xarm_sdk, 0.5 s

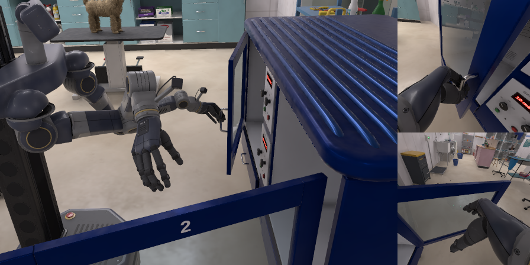R 484 -409 892, 46 -19 -87, -26 -96 7, 94, tips 15 -9 124, 21 99 126, 4 102 125, -12 102 122, -27 98 105. L 656 446 614, 69 -23 -69, -33 -94 -1, 0, tips 14 -47 122, 23 -51 124, 5 -61 125, -13 -59 122, -28 -54 109. Camera 558 -1093 1353, -1 89 -46, 100 0 -2
right.set_servo_cartesian([483.6, -409.1, 892.0, 175.3, -29.5, -13.1])
right.set_gripper_position(837)
right.move_thumb(14.9, -8.9, 124.0)
right.move_index(21.0, 98.9, 126.3)
right.move_middle(3.9, 102.3, 125.4)
right.move_ring(-12.5, 102.3, 121.6)
right.move_little(-27.1, 98.2, 105.5)
left.set_servo_cartesian([655.9, 445.7, 614.4, -179.3, -46.6, -19.8])
left.set_gripper_position(0)
left.move_thumb(13.7, -46.8, 122.3)
left.move_index(22.8, -51.1, 124.0)
left.move_middle(5.0, -60.7, 125.2)
left.move_ring(-12.5, -58.6, 122.3)
left.move_little(-27.7, -54.2, 109.2)

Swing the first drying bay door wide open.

right.set_gripper_position(836)
right.move_index(21.3, 103.0, 125.0)
right.move_middle(4.0, 102.0, 125.3)
right.move_ring(-12.5, 102.6, 121.7)
right.move_little(-28.1, 101.3, 104.3)
left.set_servo_cartesian([545.8, 487.0, 613.8, -180.1, -43.9, -27.6])
left.move_thumb(21.5, -72.9, 107.3)
left.move_index(20.2, -39.3, 118.7)
left.move_middle(4.6, -50.4, 120.8)
left.move_ring(-11.6, -47.8, 117.4)
left.move_little(-27.6, -54.9, 109.2)
